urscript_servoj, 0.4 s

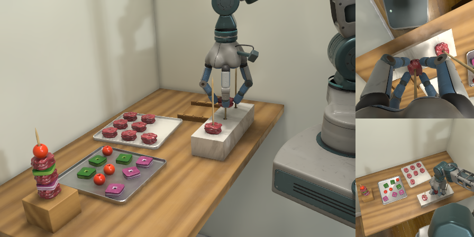R joints 61 -98 5 116 0 59 -1, 395 51 123, 0 0 -100, 78 63 0, 40, tips 0 -29 158, 29 0 157, 0 30 158, -27 0 158. Torso joints 510. Base. Camera -252 828 507, 68 -62 -40, -69 -72 -5
servoj([1.0637, -1.7164, 0.0812, 2.0327, -0.0049, 1.0272, -0.0252])
rq_move(191)
set_thumb([0.000, -0.029, 0.158])
set_index([0.029, 0.000, 0.157])
set_middle([0.000, 0.030, 0.158])
set_ring([-0.027, 0.000, 0.158])
set_torso([0.510])
set_base([0.000, 0.000, 0.0000])

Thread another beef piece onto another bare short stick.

servoj([1.0100, -1.6651, -0.0282, 1.8932, -0.0088, 1.2758, -0.0184])
rq_move(181)
set_thumb([0.000, -0.033, 0.158])
set_index([0.033, 0.000, 0.157])
set_middle([0.000, 0.033, 0.158])
set_ring([-0.031, 0.000, 0.157])
set_base([0.000, 0.000, -0.0005])
